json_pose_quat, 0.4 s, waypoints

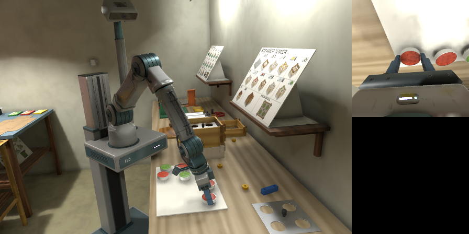R 604 -12 34, 19 18 -97, -69 72 0, 54. Base. Camera 1078 -683 615, -65 70 -29, 74 67 -6
{"arm": {"position": [0.604, -0.012, 0.034], "rotation": [0.122, -0.369, 0.920, 0.051], "gripper": 0.054}, "base": [0.000, 0.000, 0.000]}

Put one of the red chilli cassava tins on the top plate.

{"arm": {"position": [0.603, -0.007, 0.056], "gripper": 0.045}}
